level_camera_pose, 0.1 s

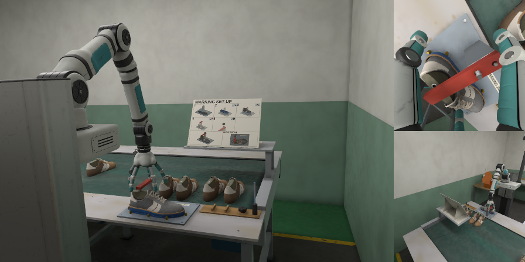R -253 458 1312, -1 100 1, 95 1 -32, 158, tips 0 -87 148, 86 -28 146, 52 72 148, -52 72 148, -86 -28 146. Base. Camera 578, -1 17 99, 100 5 0
R437614578499600501595501468158t500500500i500500500m500500500r500500500l500500500 B500500500

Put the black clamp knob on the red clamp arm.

Rt500497499i499500500m501501499r499501500
